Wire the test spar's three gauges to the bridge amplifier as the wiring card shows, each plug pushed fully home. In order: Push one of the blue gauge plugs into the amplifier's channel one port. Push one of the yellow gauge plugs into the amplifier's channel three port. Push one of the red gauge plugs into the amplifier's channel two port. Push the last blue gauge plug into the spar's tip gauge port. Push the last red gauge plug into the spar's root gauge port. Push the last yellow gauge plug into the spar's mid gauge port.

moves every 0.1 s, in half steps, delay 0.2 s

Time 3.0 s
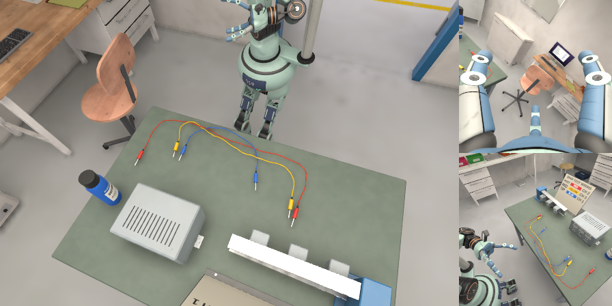C560 R484654477401507492491491599142t500418647i571541647m429541647e506601543

hold
B501502501
B504506503
B507512507
B511518510
B514524514
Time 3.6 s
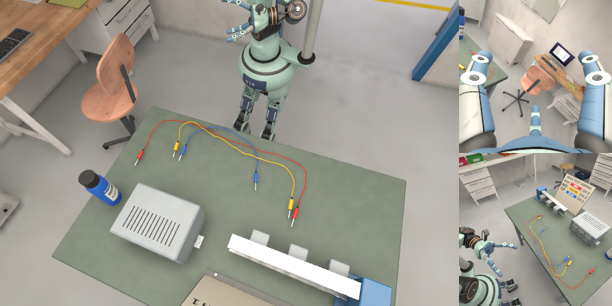C560 R485654476401507491491491599142t500418647i571541647m429541647e507601542

B517528516
B519532518
B520534519
B520535519
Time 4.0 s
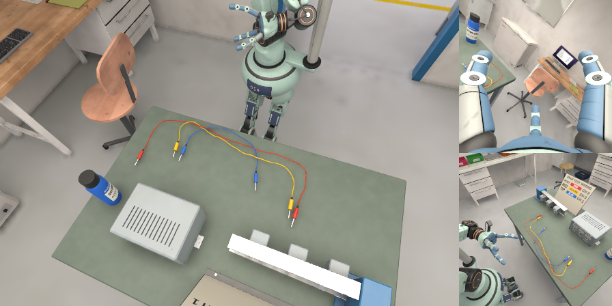C560 R493654463401507487486491599142t500418647i571541647m429541647e511601531

B521535519
B521534520
B519532519
B517530517
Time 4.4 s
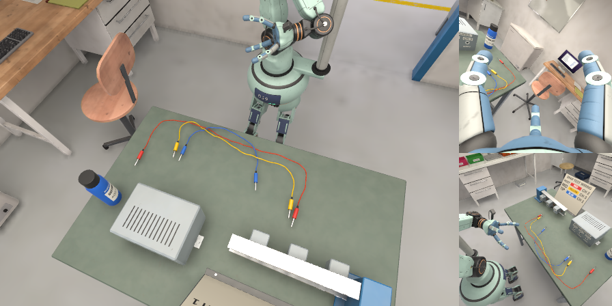C560 R506654445402507481481491598142t500418647i571541647m429541647e520601515

B515526514
B512520511
B509514508
B505508505
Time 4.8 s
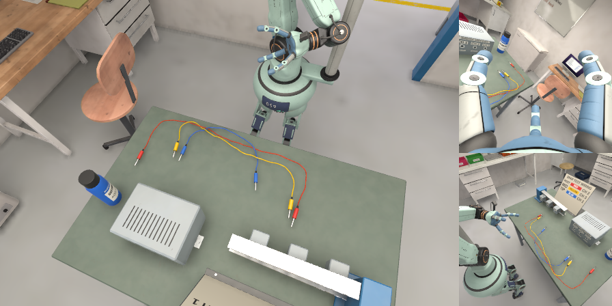C560 R517654432403507477476491597142t500418647i571541647m429541647e527601502

hold
hold
hold
hold
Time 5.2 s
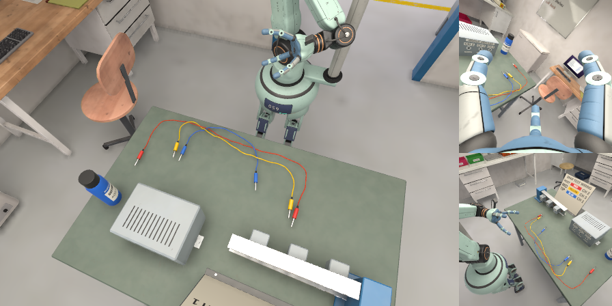C560 R519654429403507475475491596142t500418647i571541647m429541647e530601497

hold
hold
hold
R494502498493504496500t500502500i498499500m502499500
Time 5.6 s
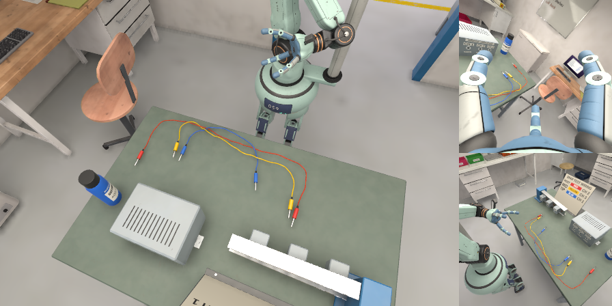C560 R519654429403507475475491596142t500418647i571541647m429541647e530601497

R491502495484508492500t500512500i490494500m510494500
R485504493476512490500i490494500m510494500
R482506492473514487500t500510499i491495499m509495499
R480506491469514485500t500507499i491495499m509495499
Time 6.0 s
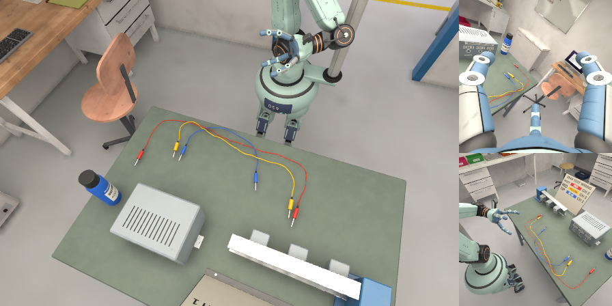C560 R518655428403509479479500598133t500425647i565537647m435537647e531601497

R479508493468514487500t500506500i490495500m510495500
R479508493468514487500t500506500i489494500m511494500
R480510491468516487500t500506500i489494500m511494500
R478510490467516487500t500507500i490494500m510494500
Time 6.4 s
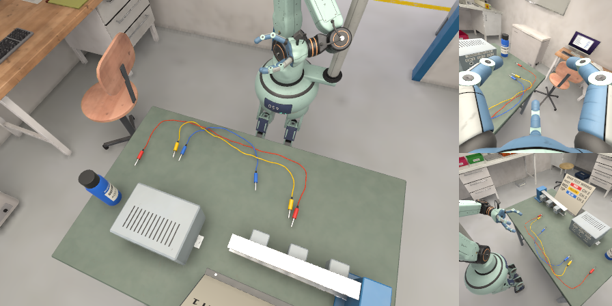C560 R513656427402515487491524597109t500435646i553531647m447531647e534601497

R477510492468514489500t500508500i490494500m510494500
R477510494468514489500t500508500i490494500m510494500
R477512492468516489500t500509500i490494500m510494500
R477514492468516489500t500509500i490494500m510494500
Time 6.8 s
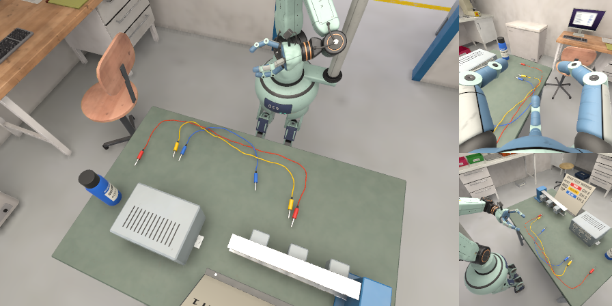C560 R508659425403522494505547588085t500444646i541524647m459524647e537600497

R477514492467514491500t500511500i490494500m510494500
R475512492467514491500t500512500i490494500m510494500
R475514492467516491500t500512500i491495500m509495500
R475516492467516491500t500512500i496497500m504497500
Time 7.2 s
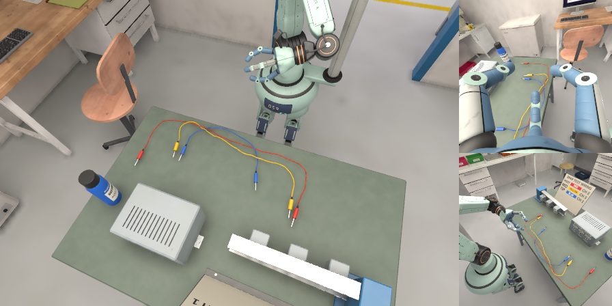C560 R503662424404529499519566572059t500456646i530517647m470517647e540600496

R477516492467514491500t500512500i496498500m504498500
R477516494467514491500t500502500i496498499m504498499
R475516494467516491500t500508497i486492494m514492494
R475516492467516491500t500503499i497498499m503498499
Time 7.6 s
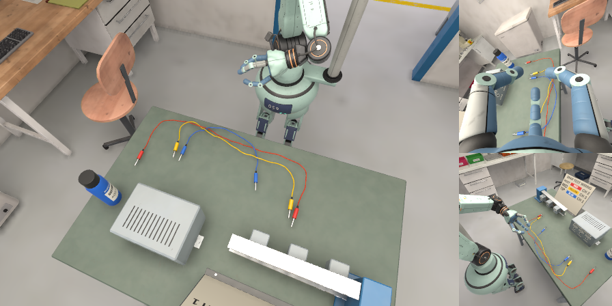C560 R498666422407536502532580550039t500470647i523513647m477513647e542600495

R477518492466516493500t500511497i491495496m509495496
R477518492466516493500t500501502i507504503m493504503
R475518492466516493500t500501500i500500501m500500501
R475518492466516493500t500497502i507504503m493504503
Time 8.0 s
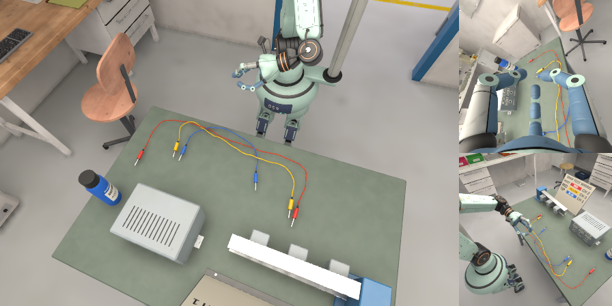C560 R492670421410543505542587524021t500477644i515508643m485508643e544599494

R475518492467516491500
R477520492469516492500
R477520492468516494500
R476520490466516493500
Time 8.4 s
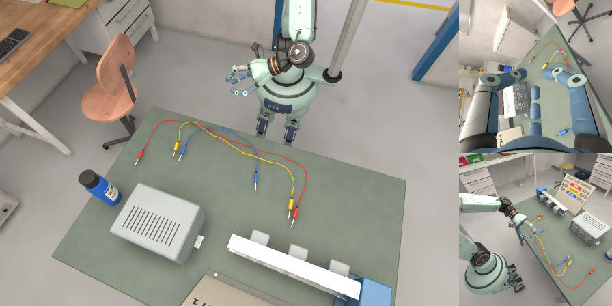C560 R487674419413549504549587496032t500475646i520512646m480512646e546599492

R476520490467516491500
R475520492467516491500
R477520492466516493500
R478520490467518491500
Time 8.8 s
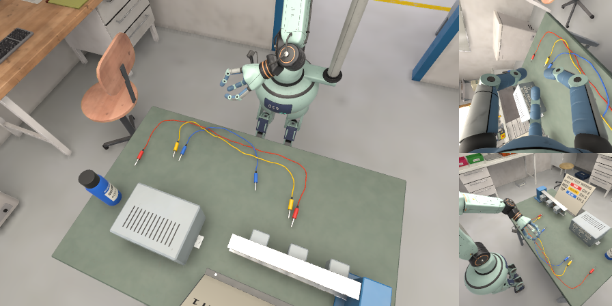C560 R482679417417555503552580469033t500475646i521512646m479512646e547599489

R476522490469518492500
R476522490469518492500
R478520490467516491500
R479520489467516491500
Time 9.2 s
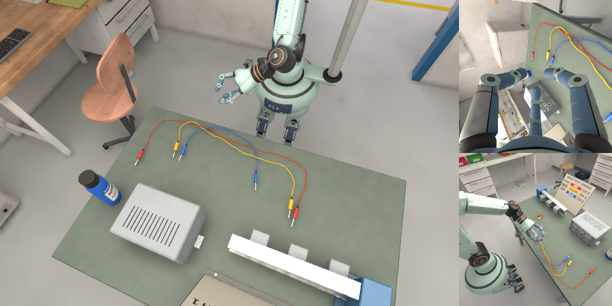C560 R477684415420561500550566444033t500475646i521512646m479512646e547599486

R479522489470518490500
R479522489470518490500
R477522488468518489500
R477522488468518489500
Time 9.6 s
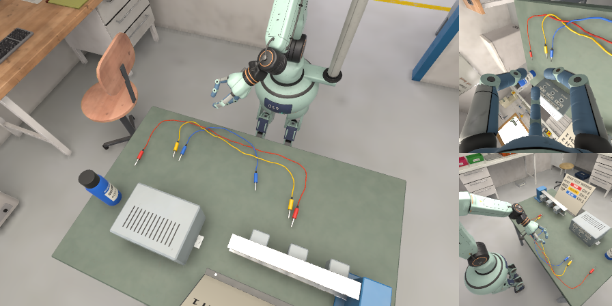C560 R472689412425566495545546424033t500475646i521512646m479512646e547599483

R479522489470518490500
R479522489470518490500
R479522489468518487500
R479522489468518487500
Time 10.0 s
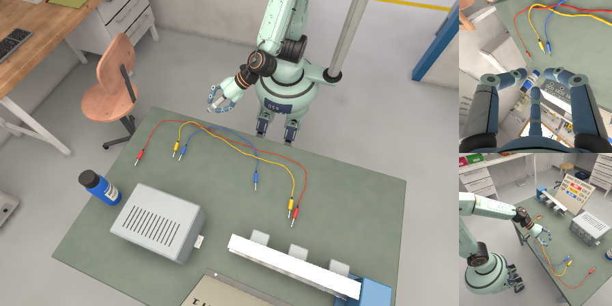C560 R467694409429570489536523410033t500475646i521512646m479512646e545600480

R479522489470518488500
R479522487470518488500
R479522487471518486500
R477522486471518486500
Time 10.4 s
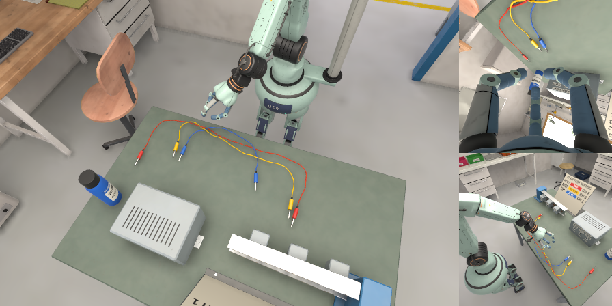C560 R463699406434573483523498403033t500475646i521512646m479512646e543600476

R477522488469518485500
R479522489469516485500
R479522489472516484500
R479522487472518482500
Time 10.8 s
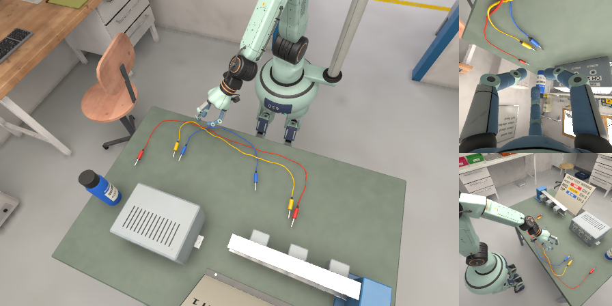C560 R458704403440576475508474404033t500475646i521512646m479512646e540601472

R479522487472518482500
R479522489472518484500
R480522489472518482500
R480522489473518480500
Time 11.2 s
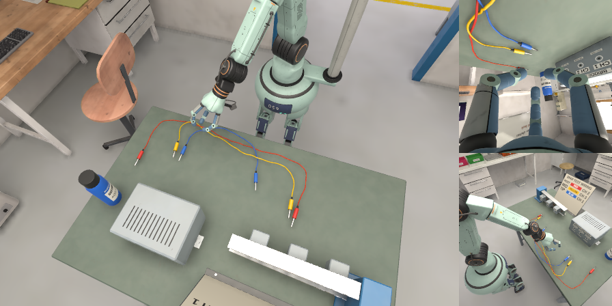C560 R454709400446577466490454412033t500475646i521512646m479512646e535603468

R479520489473516480500
R478522490473516480500
R479520493477516482500
R487512496485510489500
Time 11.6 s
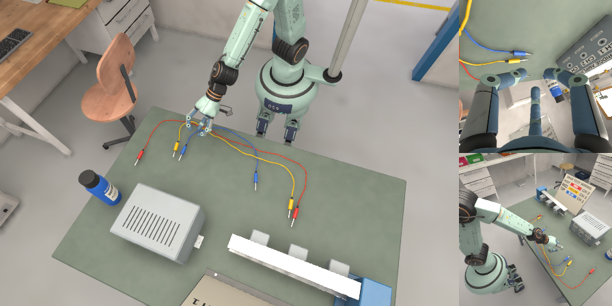C560 R450714398452576457471440425033t500475646i521512646m479512646e529605465

hold
hold
hold
R491510497489508490500
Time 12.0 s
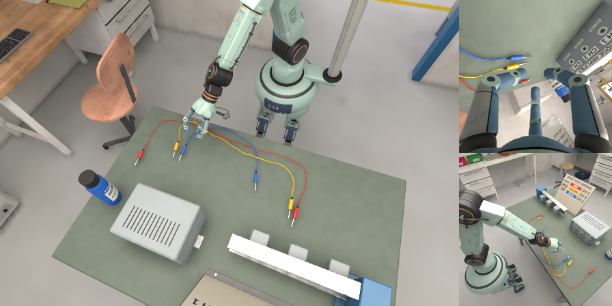C560 R447716397454576453462436433033t500475646i521512646m479512646e525606463

R481520494479514480500
R477524492476516477500
R479524493474516477500
R479522493474516477500
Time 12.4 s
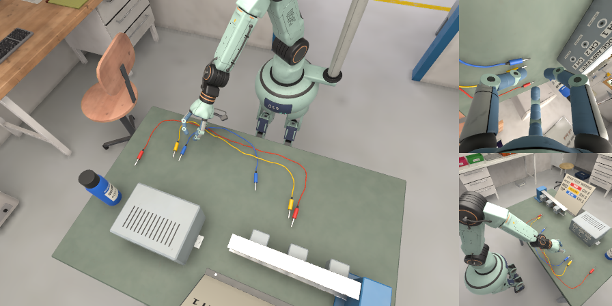C560 R445719396458575449452434442033t500475646i521512646m479512646e522607462

R478524497474516477500
R478524497474514477500
R478524497476514477500
R479524499477514475500
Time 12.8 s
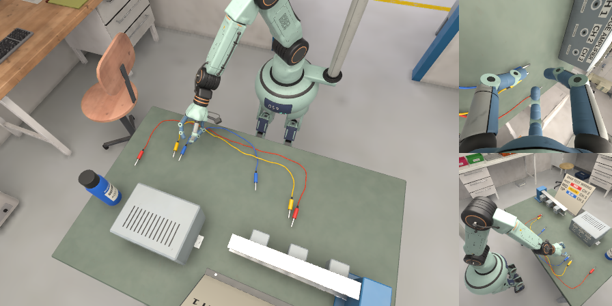C560 R441724394464571440434435462033t500475646i521512646m479512646e514611459

R480526502477514473500
R480526502477514473500
R482526502477514473500
R482522504480512477500
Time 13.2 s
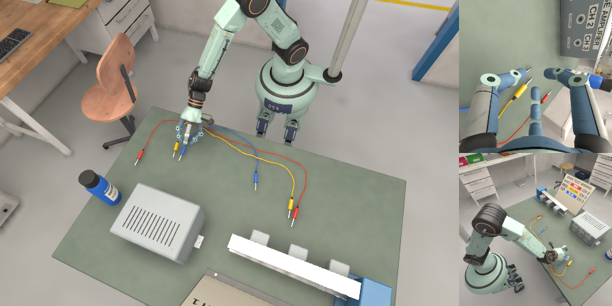C560 R437729394471566431419445481033t500475646i521512646m479512646e504617458

R485518506483510482500
R491514503487506487500
R495508503492504491500
R497504501
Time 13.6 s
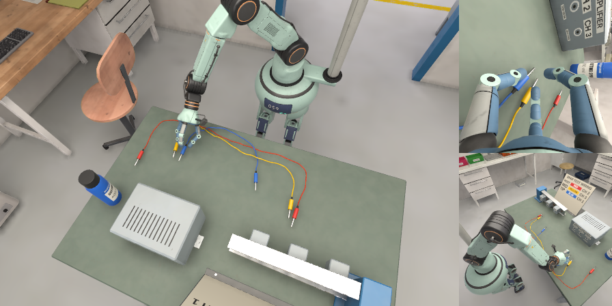C560 R433733394475561425410457496033t500475646i521512646m479512646e496622457

hold
hold
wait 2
R499508504
R497518509
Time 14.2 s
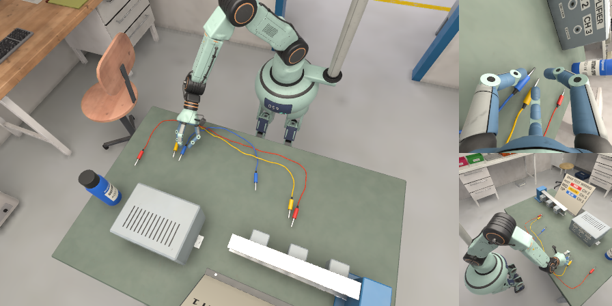C560 R433734395476560424408460498033t500475646i521512646m479512646e494624457

R494526511
R493530508
R494528506
R494520504
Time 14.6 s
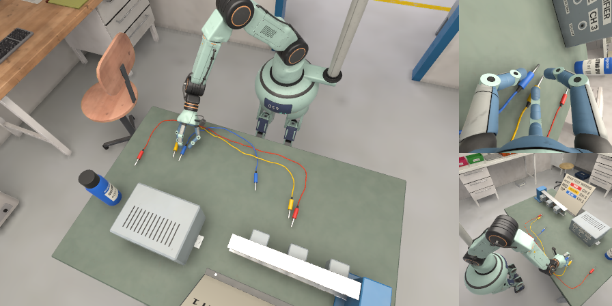C560 R432738396476560424408460497033t500475646i521512646m479512646e492626457

R497510501
R500504500
hold
Rm498500500
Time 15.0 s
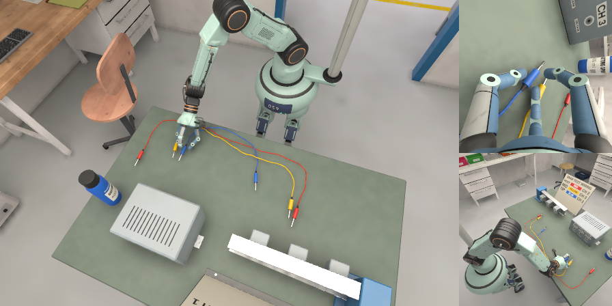C560 R431742397476560424408460498033t500475646i521512646m479512646e489629457

hold
hold
hold
R498506499503502499500
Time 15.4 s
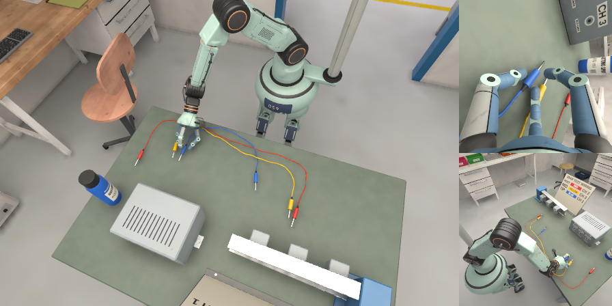C560 R431742397476560424408460498034t500475646i521512646m478512646e489629457

R496512499t500506500i495497500m505498500
R498514499t500502500i499499500m501500500
R500510500t500504499i494497498m506497498
R500508500t500504498i493496497m507496497
